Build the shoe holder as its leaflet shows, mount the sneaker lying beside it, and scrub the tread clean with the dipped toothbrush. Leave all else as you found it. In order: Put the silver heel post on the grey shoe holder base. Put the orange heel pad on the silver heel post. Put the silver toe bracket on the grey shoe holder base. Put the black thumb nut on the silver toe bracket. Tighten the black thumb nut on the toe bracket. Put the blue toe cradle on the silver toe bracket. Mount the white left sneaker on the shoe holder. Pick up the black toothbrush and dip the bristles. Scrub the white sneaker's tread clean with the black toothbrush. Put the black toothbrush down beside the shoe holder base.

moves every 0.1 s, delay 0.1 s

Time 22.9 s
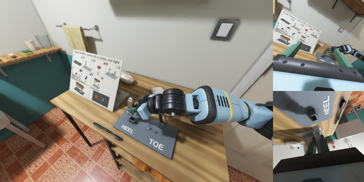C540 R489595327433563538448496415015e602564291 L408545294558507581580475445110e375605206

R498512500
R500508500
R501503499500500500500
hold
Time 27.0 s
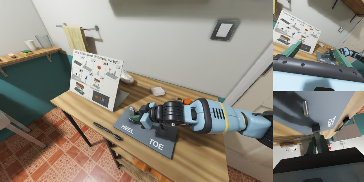C540 R491606326430561537453500412015e604571288 L408545294558507581580475445110e375606206

R501516501
hold
R501517501
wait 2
R501509501
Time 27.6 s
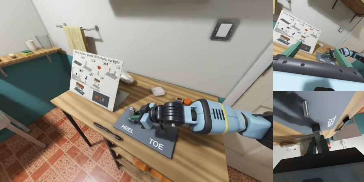C540 R490606326429560538453500412015e605571288 L408545294558507581580475445110e375606207

R500503501
R500501500
hold
hold
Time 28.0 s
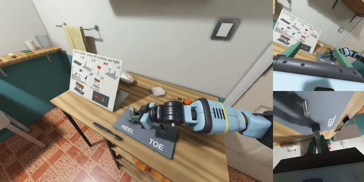C540 R491606325430561537453500412015e604571287 L408545294558507581580475445110e375605206

R500500501
R500499501
hold
hold
R500500500500500500500
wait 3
R500500500500500500519
hold
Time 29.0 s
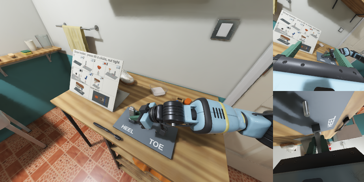C540 R491606325431562537453500412016e604571288 L408545294558507581580475445110e375605206

hold
hold
R502498499
R506490497499500499500
